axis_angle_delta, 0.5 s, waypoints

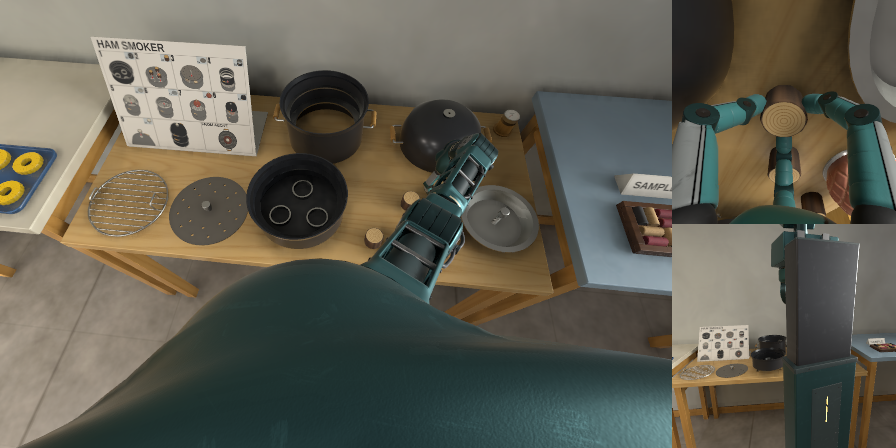R 523 -391 35, 0 0 -100, -96 28 0, 42, tips 0 -29 152, 25 15 152, -25 15 152. Base. Camera 92 -11 776, 44 -8 -89, -17 -99 0

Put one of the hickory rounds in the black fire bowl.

position: 0.0 2.1 6.2; rotation: 0.00 -0.02 1.00 4.8; gripper: 2.7; thumb: 0.0 1.7 -0.7; index: -2.0 -1.1 -1.0; middle: 2.0 -1.1 -1.0
